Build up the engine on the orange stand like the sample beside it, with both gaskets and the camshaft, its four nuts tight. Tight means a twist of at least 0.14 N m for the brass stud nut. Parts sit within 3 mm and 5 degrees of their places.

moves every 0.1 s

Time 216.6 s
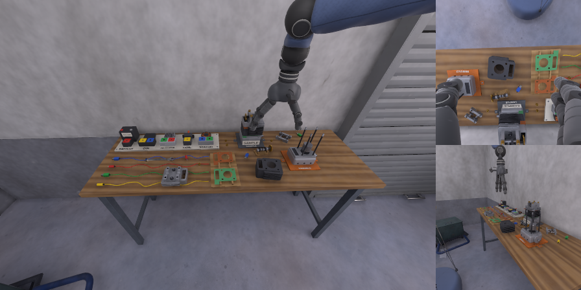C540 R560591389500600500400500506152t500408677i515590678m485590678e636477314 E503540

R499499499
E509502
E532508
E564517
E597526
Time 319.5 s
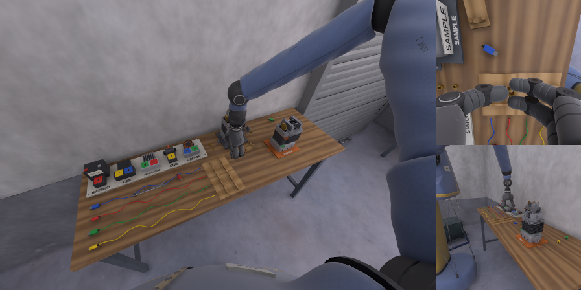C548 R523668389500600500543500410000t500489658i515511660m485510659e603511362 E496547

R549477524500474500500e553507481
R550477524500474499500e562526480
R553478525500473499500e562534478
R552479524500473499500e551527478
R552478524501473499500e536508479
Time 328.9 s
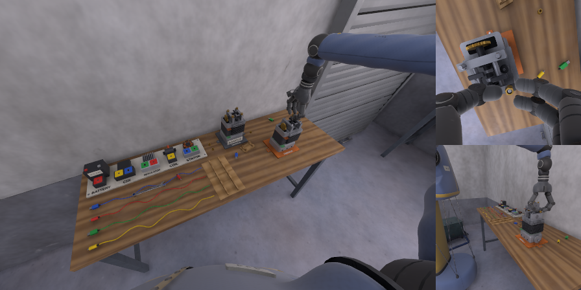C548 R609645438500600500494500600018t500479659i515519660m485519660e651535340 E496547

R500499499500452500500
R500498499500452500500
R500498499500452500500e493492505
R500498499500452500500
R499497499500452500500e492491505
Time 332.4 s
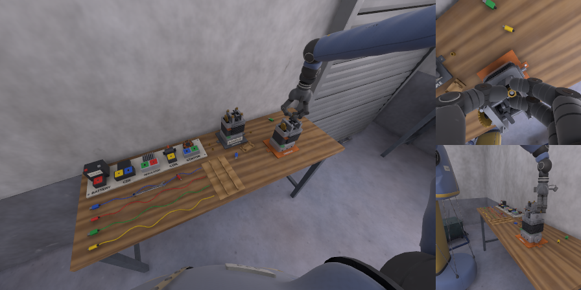C548 R608647439500600500597500476001t500488659i515510661m485512660e640513343 E496547

R499499499500526499500t500499500i500499500m500499500
R500499500500538499500t500500498i500498498m500496499
R500499500500545500500t500502497i500498497m500495498
R500499499500549500500t500504497i500497497m500495497
R500498499501550500500m500496498e505516501
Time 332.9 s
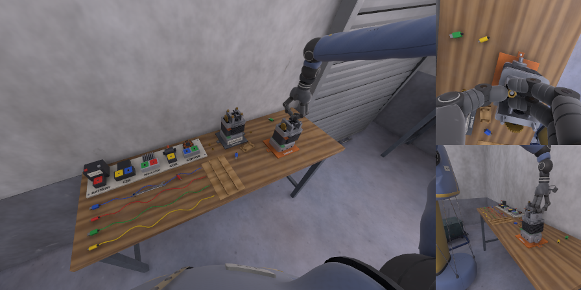C548 R608647439500600500551500414000t500488658i515508659m485510659e643520342 E496547

R499497499501549500500t500504498
R499497498500549499500i500498499
R500498497500549499500i500497499
R499498498501549500500e503513501
R499498497501550500500
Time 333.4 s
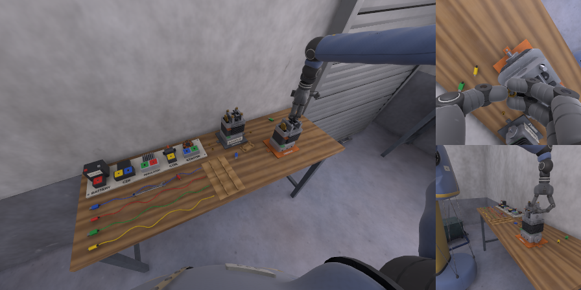C548 R609647439500600501460501408000t500488658i515507659m485508658e646527341 E496547

R499497497500550500500
R498498497500549500500
R498498497500548499500
R498498497500547499500e500511502
R497498497501547500500
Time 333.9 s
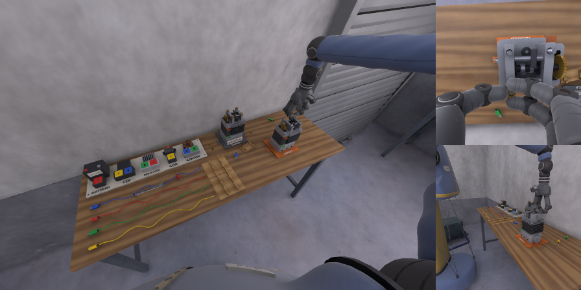C548 R610647439500600500403500477000t500488658i515506659m485508658e649534340 E496547

R496497497501547500500
R497498497500548500500e500512502
R496498497500547500500
R495497498500547499500
R495498498500547499500e498510503
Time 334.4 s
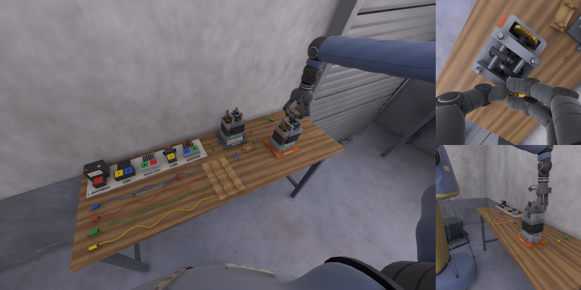C548 R610647438500600500422500563000t500487658i515506659m485508658e651539340 E496547

R495498498501547500500e499508502
R495498498501547500500e499509502
R495498499500547500500e498511503
R495497500500547500500e497511504
R495498500500547499500e497508503
